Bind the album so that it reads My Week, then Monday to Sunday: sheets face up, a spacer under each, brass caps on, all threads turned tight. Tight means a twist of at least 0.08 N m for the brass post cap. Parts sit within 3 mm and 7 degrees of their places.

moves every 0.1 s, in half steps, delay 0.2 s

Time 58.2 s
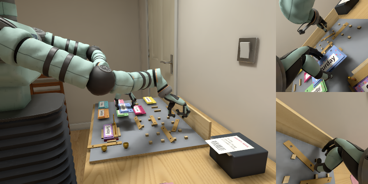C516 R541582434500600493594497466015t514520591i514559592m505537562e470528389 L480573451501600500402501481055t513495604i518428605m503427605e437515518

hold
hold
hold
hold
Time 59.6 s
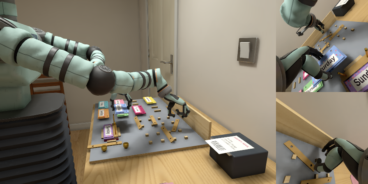C516 R540584437500600493594497466015t514520591i514559592m505537562e470528391 L475573443500600500402500481055t512495604i518428605m503427605e439516512

R493524525 L466502451
L476502468
L485504481
R496496499 L492504491
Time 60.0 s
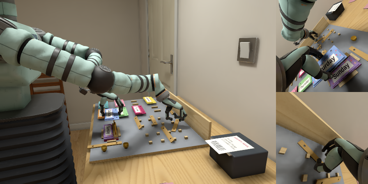C516 R540589442500600493594497466015t514520591i514559592m505537562e468529399 L468573433500600501402500482055t512495604i518428605m503427605e439519501

L497502497
L498504501e502496499
L498504501t501495500
L498504501
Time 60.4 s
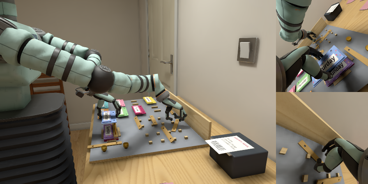C516 R540589442500600493594497466015t514520591i514559592m505537562e468529398 L467575431500600501402500482055t512495604i518428605m503427605e439519500

L498504501
L498504501
hold
hold
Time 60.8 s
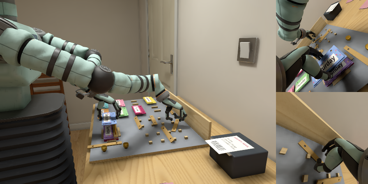C516 R540589442500600493594497466015t514520591i514559592m505537562e468529398 L467577431500600501402500482055t513495604i518428605m503427605e439519500

hold
Lt502495500
Lt503495500
hold
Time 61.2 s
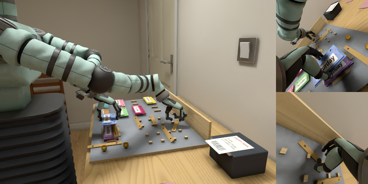C516 R540589442500600493594497466015t514520591i514559592m505537562e468529398 L467577431500600501402500482055t513495604i518428605m503427605e439520500

hold
Lt500495500
Lt499495500i500502500
hold
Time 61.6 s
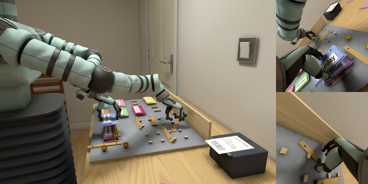C516 R540589442500600493594497466015t514520591i514559592m505537562e468529398 L467577431500600501402500482055t515495604i518428605m503427605e439520500

hold
hold
L498484499
L498474499502500501500
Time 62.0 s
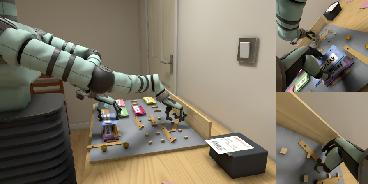C516 R540589442500600493594497466015t514520591i514559592m505537562e468529398 L467577431500600501402500482055t514495604i518427605m503427605e439520500

L498484499506500502500
L496498499510500501500
L496504499508498500500
L498504499
